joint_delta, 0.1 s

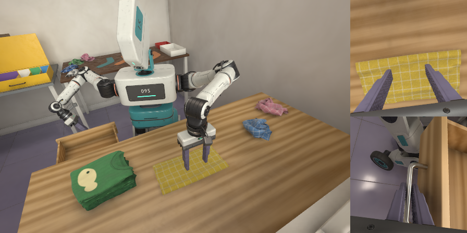R joints 86 142 -107 118 -65 84 -146, 80 -437 712, 4 55 -84, 89 35 27, 13. L joints 124 30 -120 75 -59 87 58, 538 219 900, 0 0 -100, 37 -93 0, 71. Torso joints 195. Base. Camera 977 151 1450, -81 0 -59, 4 100 -6

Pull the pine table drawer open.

R495513499483504509482487 B500500500
